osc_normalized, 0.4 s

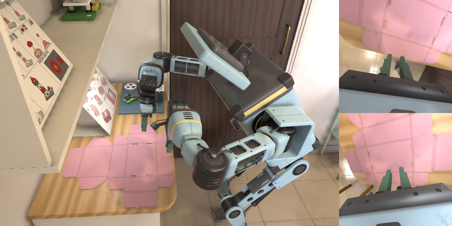R 532 -70 136, 17 21 -96, -6 -97 -22, 21. L 445 57 110, 16 -7 -99, -10 -99 5, 21. Base. Camera 631 908 915, -18 -79 -58, -98 22 0

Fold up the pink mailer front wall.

[0.284, 0.249, -0.266, 0.049, 0.035, -0.068, 0.99, -0.374, 0.011, -0.180, -0.046, -0.118, -0.076, 0.99, 0.000, 0.000, 0.000]
